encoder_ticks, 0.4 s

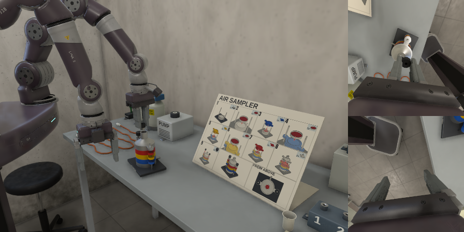R joints -24 20 24 121 0 15 87, 332 -67 148, 0 0 -100, 89 46 0, 92. L joints -7 23 24 97 0 36 137, 447 139 191, -1 0 -100, -78 -63 0, 24. Torso joints 812. Base. Camera 556 -794 523, 1 95 -31, 100 -2 -3
1772,2279,2318,3420,2046,2219,3041,92,1964,2312,2323,3147,2045,2462,3602,24,812,0,0,2048

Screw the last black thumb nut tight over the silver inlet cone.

1772,2278,2318,3422,2047,2218,3039,92,1933,2389,2322,3080,2046,2448,3705,19,812,0,0,2048
